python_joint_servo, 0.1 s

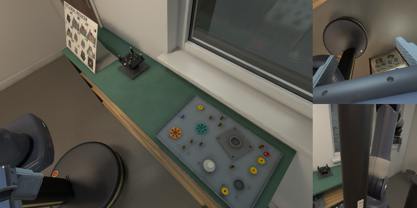R joints 59 17 80 0 83 -59, 267 -348 356, 0 0 -100, 0 -100 0, 110. Torso joints 557. Base. Camera 485 -479 691, 25 45 -86, 80 -59 -7
arm.servo_j([1.034, 0.293, 1.399, 0.000, 1.449, -1.034])
arm.gripper.move(0.110)
torso.move(0.557)
base.move(0.000, 0.000, 0.000)

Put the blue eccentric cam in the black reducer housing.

arm.servo_j([1.034, 0.295, 1.397, 0.000, 1.450, -1.034])
base.move(0.020, -0.029, 0.016)
